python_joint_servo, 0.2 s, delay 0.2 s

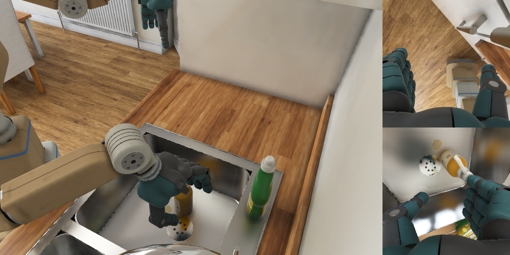R joints 8 49 97 -132 78 150, 530 -478 168, 40 3 -92, 72 61 33, 84, tips 0 -55 180, 43 54 183, 14 54 183, -14 54 183, -43 54 183. L joints 55 16 63 18 -116 100, 653 242 277, 0 0 -100, 0 -100 0, 156, tips 0 97 180, 43 -93 183, 14 -93 183, -14 -93 183, -43 -93 183. Torso joints 598. Camera 426 -864 812, 23 68 -70, 95 -31 0
right.servo_j([0.136, 0.849, 1.695, -2.302, 1.360, 2.618])
right.gripper.move(0.084)
right.move_thumb(0.000, -0.055, 0.180)
right.move_index(0.043, 0.054, 0.183)
right.move_middle(0.014, 0.054, 0.183)
right.move_ring(-0.014, 0.054, 0.183)
right.move_little(-0.043, 0.054, 0.183)
left.servo_j([0.958, 0.275, 1.105, 0.318, -2.027, 1.738])
left.gripper.move(0.156)
left.move_thumb(0.000, 0.097, 0.180)
left.move_index(0.043, -0.093, 0.183)
left.move_middle(0.014, -0.093, 0.183)
left.move_ring(-0.014, -0.093, 0.183)
left.move_little(-0.043, -0.093, 0.183)
torso.move(0.598)

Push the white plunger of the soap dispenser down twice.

right.servo_j([0.159, 0.876, 1.757, -2.319, 1.441, 2.670])
right.gripper.move(0.081)
right.move_thumb(0.000, -0.056, 0.180)
right.move_index(0.043, 0.048, 0.183)
right.move_middle(0.014, 0.053, 0.184)
right.move_ring(-0.014, 0.052, 0.184)
right.move_little(-0.043, 0.053, 0.184)
left.servo_j([0.954, 0.277, 1.117, 0.321, -2.034, 1.740])
